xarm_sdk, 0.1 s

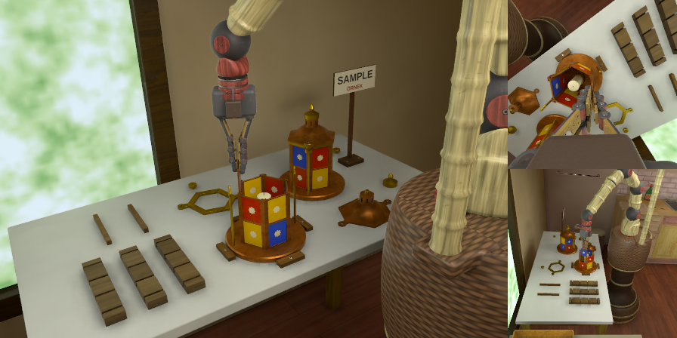R 462 289 990, 1 0 -100, 52 86 0, 3. Base. Camera -402 743 1444, 78 -45 -43, -52 -86 -5
arm.set_servo_cartesian([461.7, 289.0, 989.9, 179.7, 0.5, 148.8])
arm.set_gripper_position(16)
base.move(0.0, 0.0, 0.0)

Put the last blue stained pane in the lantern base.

arm.set_servo_cartesian([462.2, 288.6, 972.1, 179.7, 0.5, 148.8])
arm.set_gripper_position(0)
